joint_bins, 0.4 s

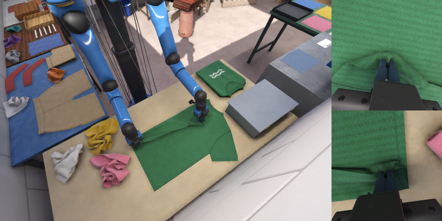R joints 5 16 73 0 -89 -5, 532 -255 828, 0 0 -100, 1 -100 0, 5. L joints -1 24 61 0 -69 1, 635 211 832, 27 0 -96, 1 -100 0, 6. Torso joints 767. Base. Camera 948 -224 1792, -47 23 -85, 53 85 -6

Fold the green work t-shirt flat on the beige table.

129 121 154 128 109 127 12 127 109 192 127 85 128 20 128 128 128 128
